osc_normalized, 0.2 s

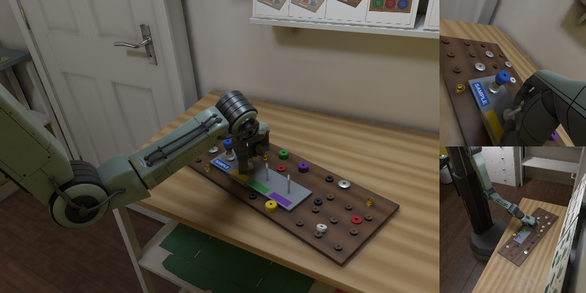R 625 29 844, 0 0 -100, 80 60 0, 20, tips 22 29 129, 23 84 131, 8 53 89, -13 48 80. Base. Camera 142 -632 1473, 43 70 -57, 80 -58 -12

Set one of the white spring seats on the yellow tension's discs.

[0.008, 0.013, 0.155, 0.000, -0.001, 0.007, 0.70, 0.002, 0.010, 0.001, 0.000, -0.013, -0.003, 0.000, 0.000, 0.000, 0.000, 0.000, 0.000, 0.000, 0.000, 0.000]
